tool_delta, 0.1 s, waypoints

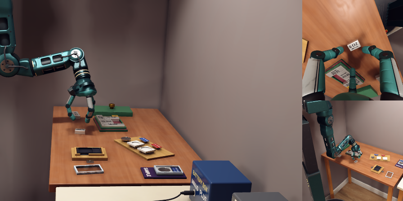R -239 467 1732, 1 100 0, -59 1 80, 69, tips 0 -35 152, 32 18 153, -49 29 153. Base. Camera 1393, 2 21 98, 100 -7 0

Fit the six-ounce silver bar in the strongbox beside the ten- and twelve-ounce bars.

R513502514499500502483t500504499i494497498m508496500 B500500500
